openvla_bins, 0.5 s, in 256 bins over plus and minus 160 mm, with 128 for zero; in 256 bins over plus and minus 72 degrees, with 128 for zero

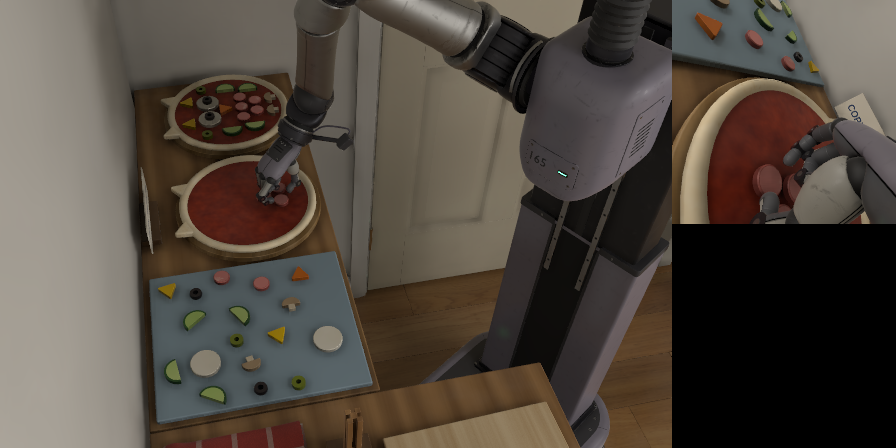R -102 -48 1373, -1 69 72, -73 49 -48, 18, tips 14 18 90, 14 61 92, 5 37 62, -8 34 55. Base. Camera 987, 1 -69 -72

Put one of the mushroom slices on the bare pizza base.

138 175 64 128 127 127 59 128 128 128 128 128 128 128 128 128 128 128 129 128 128 128
